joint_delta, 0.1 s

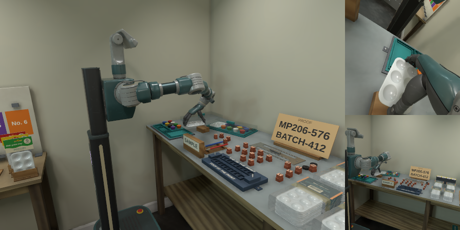R joints 96 10 -119 59 -39 92 51, 526 -5 59, -1 0 -100, -98 21 1, 96, tips 16 -21 118, 21 115 119, 4 115 121, -12 115 117, -28 105 102. Torso joints 629. Base. Camera -199 -1186 488, 42 87 -25, 90 -44 -4

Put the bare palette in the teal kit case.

R509470488506469542403500t496507502i500491504m500494502r501496501l500500501
